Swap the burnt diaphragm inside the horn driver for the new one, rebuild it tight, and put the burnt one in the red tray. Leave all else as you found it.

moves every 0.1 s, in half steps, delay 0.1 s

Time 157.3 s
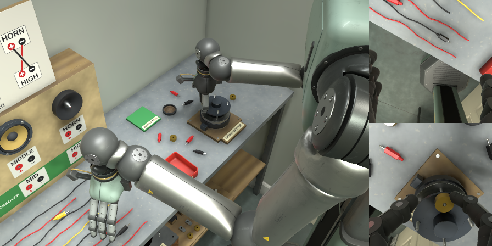C546 R523722486499600501493499600042t500475645i523598634m500535648r477603629e602670461 L459699371500600500527500596126t500576645i523426647m500426647r477426647e538668335

R500498566m500490498
R441498539m500497500
R426500500
R450498480
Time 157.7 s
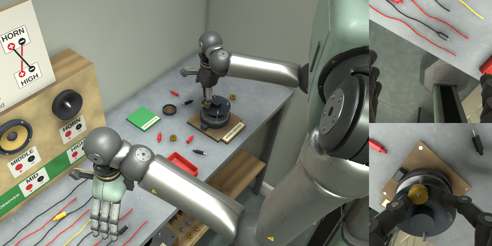C546 R521722494500600499493501600039t500466646i523597634m500523646r477603629e599670460 L461699370500600500528500596126t500576645i523426647m500426647r477426647e538668335

R491502469t500509499i500504497
R508498477t500503500
Rt500501500
Ri500504496
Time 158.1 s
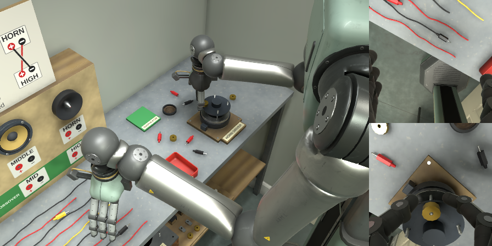C546 R518722490500600500493500600030t500475645i523599632m500523647r477603629e597670461 L460699371500600500528500596126t500576645i523426647m500426647r477426647e538668335

hold
Ri500504497
hold
hold
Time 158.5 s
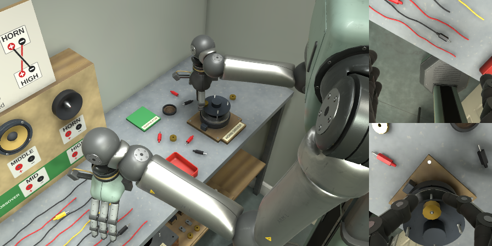C546 R518722490500600500494500600030t500475645i523600631m500523647r477603629e596670461 L460699371500600500528500596126t500576645i523426647m500426647r477426647e538668335

R502498498i500501499
hold
hold
hold
R502476502t500497500m500503500
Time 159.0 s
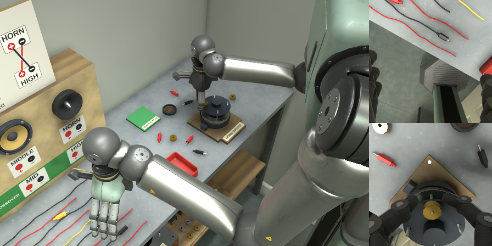C546 R518722490500600500494500600030t500475645i523602629m500523647r477603629e596670461 L460699371500600500528500596126t500576645i523426647m500426647r477426647e538668335

R511454507
R532452527
R556458549
R571476562
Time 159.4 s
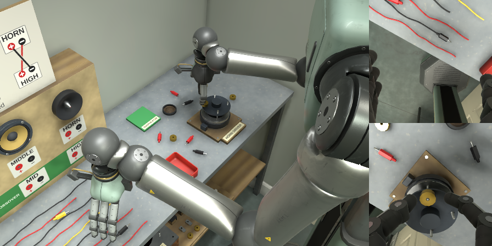C546 R522714494499600501494499600035t500473645i523602629m500526647r477603629e602668468 L460699371500600500528500596126t500576645i523426647m500426647r477426647e538668335

R576494568e532496497
R578512570
R574526568500500498500
R570540566
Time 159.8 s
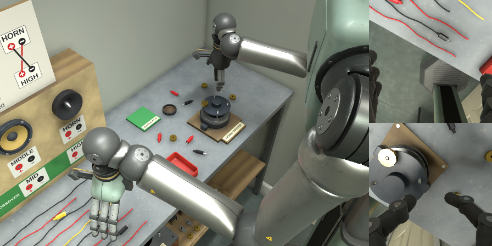C546 R537713508499600500494500600036t500472645i523602629m500526647r477603629e607668465 L460699371500600500528500596126t500576645i523426647m500426647r477426647e538668335

R565554561
R552568548
R541578537
R522572518502500500500
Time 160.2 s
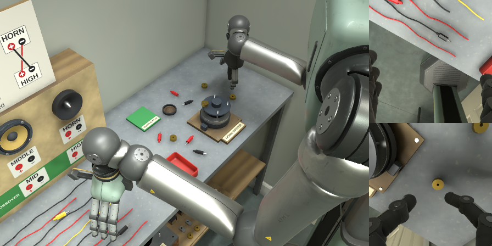C546 R551725521500600499494501600036t500472645i523602629m500526647r477603629e602670456 L460699371500600500527500596126t500576645i523426647m500426647r477426647e538668335

R509558507
R502532502
R502508498
R502498498
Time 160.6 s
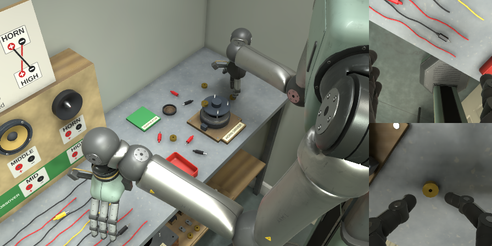C546 R554738524500600499493501600036t500472645i523602629m500526647r477603629e590671449 L460699371500600500528500596126t500576645i523426647m500426647r477426647e538668335

hold
hold
hold
R500516500
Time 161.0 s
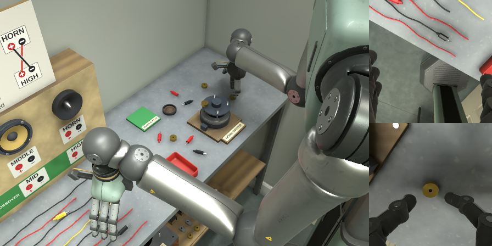C546 R554738524500600500494500600036t500472645i523602629m500526647r477603629e590671449 L460699371500600500528500596126t500576645i523426647m500426647r477426647e538668335

R502532500
R502534498
R502526498
R502516498
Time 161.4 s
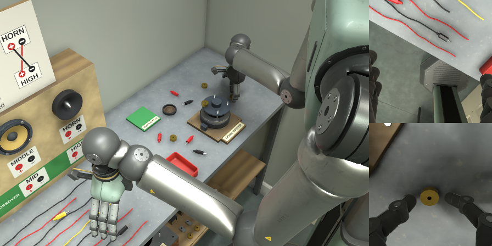C546 R554744524500600500493500600036t500472645i523602629m500526647r477603629e585671447 L460699371500600500528500596126t500576645i523426647m500426647r477426647e538668335

hold
R502498498
Rt500502500m500498500
Rt500505500m500495500
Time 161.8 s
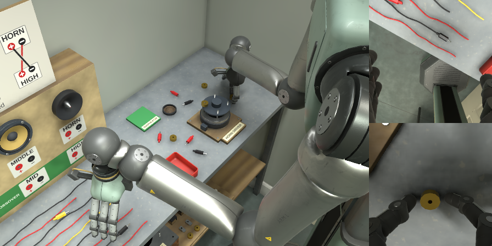C546 R554745524500600500493500600036t500472645i523602629m500526647r477603629e583671446 L460699371500600500528500596126t500576645i523426647m500426647r477426647e538668335

hold
Rt500505500m500495500
Rt500505500m500495500
Rt500505500
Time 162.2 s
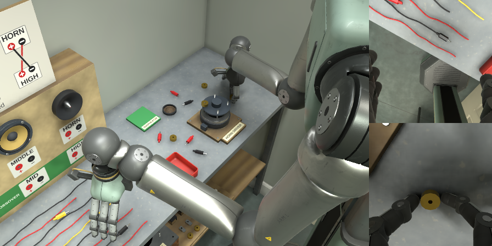C546 R554745524500600500493500600024t500478645i523602629m500519647r477603629e583671446 L460699371500600500528500596126t500576645i523426647m500426647r477426647e538668335

Rt500504499i500499501m500494498r500499501
Rt500508498i500495504m500488496r500494505
Rt500511496i500494505m500483493
Ri500494505m500485494r500494505
Rt500511496i500494505m500485494r500494505
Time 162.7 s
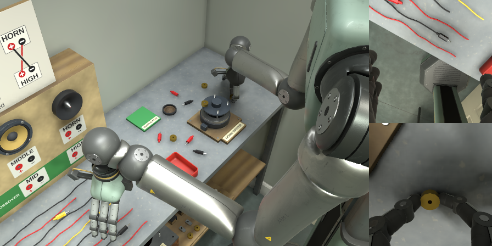C546 R554745524500600500493500600019t500480645i523599632m500517646r477599632e583671446 L460699371500600500528500596126t500576645i523426647m500426647r477426647e538668335

Ri500494505r500494505
Ri500493505r500493505
Ri500494504r500493505
hold
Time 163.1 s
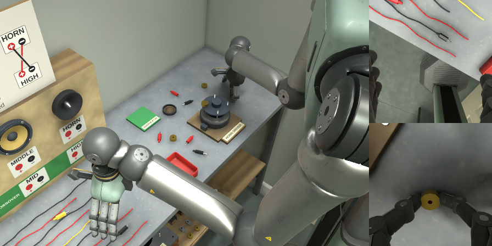C546 R554745524500600500493500600019t500480645i523592638m500517646r477593637e583671446 L460699371500600500528500596126t500576645i523426647m500426647r477426647e538668335

Ri500496502r500496503
R504498498i500496502r500498501
hold
Ri500495502m500485495r500501499
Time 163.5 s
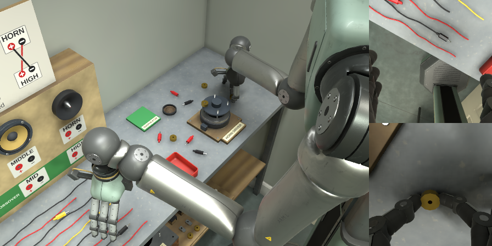C546 R554745524500600500493500600019t500480645i523586641m500517646r477588641e583671446 L460699371500600500528500596126t500576645i523426647m500426647r477426647e538668335

hold
Ri500495502
R500486498i500495502
R500466496
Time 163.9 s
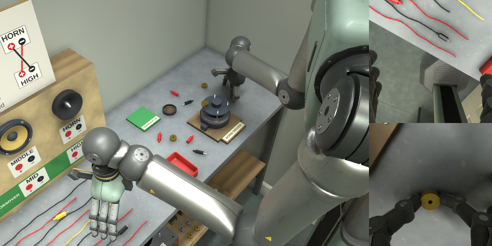C546 R554745523500600500493500600019t500480645i523581643m500517646r477584643e583671446 L460699371500600500528500596126t500576645i523426647m500426647r477426647e538668335

R499442488
R496424472
R492416455
R487420439
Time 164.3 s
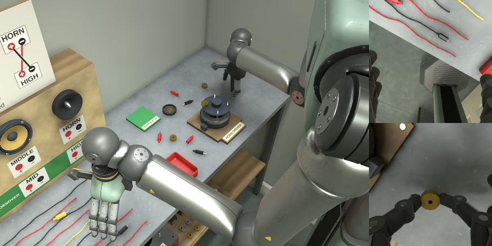C546 R553734521500600501494500600019t500480644i523578645m500517646r477584643e595671449 L460699371500600500528500596126t500576645i523426647m500426647r477426647e538668335

R484428427e590480545
R481434419
R481448417
R481462417
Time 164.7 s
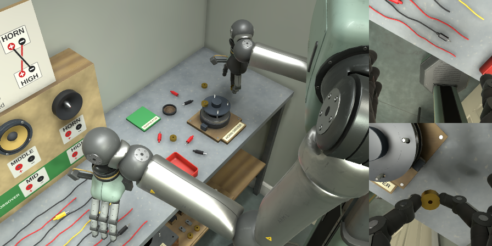C546 R550718506500600501494499600019t500480644i523577645m500517646r477584643e616667458 L460699371500600500528500596126t500576645i523426647m500426647r477426647e538668335

R486484433
R493508460
R496516480
hold
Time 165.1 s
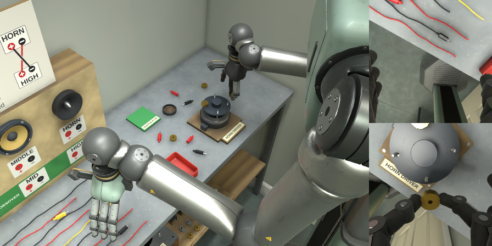C546 R547714493500600500494500600019t500480644i523577645m500517646r477584643e622665460 L460699371500600500528500596126t500576645i523426647m500426647r477426647e538668335

R500500498
hold
hold
R500500498
R496502498
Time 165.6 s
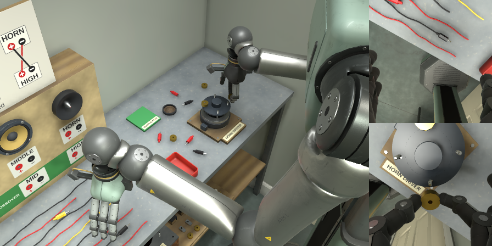C546 R546716492500600500494500600019t500480644i523577645m500517646r477584643e622665459 L460699371500600500528500596126t500576645i523426647m500426647r477426647e538668335

R492504499
R490504499
R492504499
R494506499
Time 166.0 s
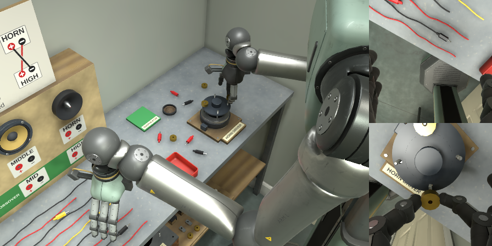C546 R544717492500600500494500600019t500480644i523577645m500517646r477584643e619666459 L460699371500600500528500596126t500576645i523426647m500426647r477426647e538668335

R498506498
R502506500
R502508500
R500508498
